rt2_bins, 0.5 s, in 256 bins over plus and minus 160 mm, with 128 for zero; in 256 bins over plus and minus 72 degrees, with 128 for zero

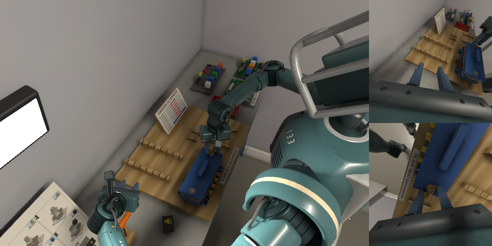R 380 -62 111, 1 0 -100, 65 76 1, 34. L 489 270 166, 37 -74 -56, -89 -45 0, 34. Base. Camera 69 565 946, 41 -57 -71, -80 -60 2

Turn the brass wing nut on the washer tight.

0 127 128 128 128 129 73 179 128 128 128 128 128 128 176 128 128 128
